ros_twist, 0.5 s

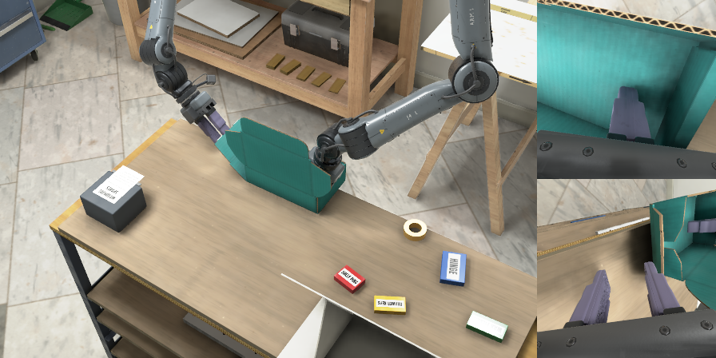R 298 -245 74, -3 72 -69, -6 69 72, 44. L 293 60 33, 2 -31 -95, -4 95 -31, 0. Base. Camera 1332 778 1380, -53 -45 -72, -59 80 -6

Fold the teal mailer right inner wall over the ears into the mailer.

right_twist: {linear: {x: -0.001, y: 0.018, z: -0.018}, angular: {x: 0.01, y: 0.03, z: -0.04}}
right_gripper: {position: 0.044}
left_twist: {linear: {x: 0.000, y: 0.000, z: 0.000}, angular: {x: 0.00, y: 0.00, z: 0.00}}
left_gripper: {position: 0.004}
cmd_vel: {linear: {x: 0.000, y: 0.000}, angular: {z: 0.000}}
